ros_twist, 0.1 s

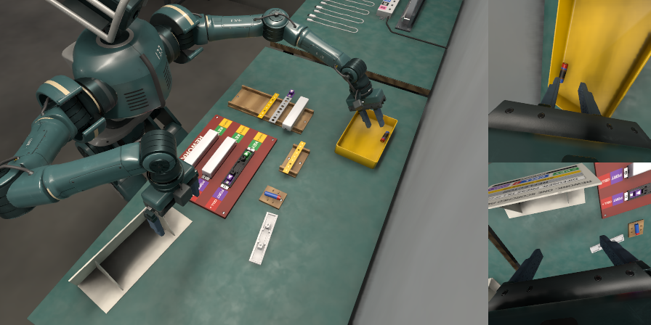R 460 -269 994, 0 0 -100, 0 100 0, 110. L 701 428 811, 57 2 -82, -82 -3 -57, 35. Base. Camera 810 -506 1682, -35 50 -79, 83 56 -1

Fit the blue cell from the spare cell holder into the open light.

right_twist: {linear: {x: 0.000, y: 0.000, z: 0.000}, angular: {x: 0.00, y: 0.00, z: 0.00}}
right_gripper: {position: 0.110}
left_twist: {linear: {x: -0.040, y: -0.105, z: 0.059}, angular: {x: -0.18, y: 0.10, z: 0.49}}
left_gripper: {position: 0.035}
cmd_vel: {linear: {x: 0.000, y: 0.000}, angular: {z: 0.00}}
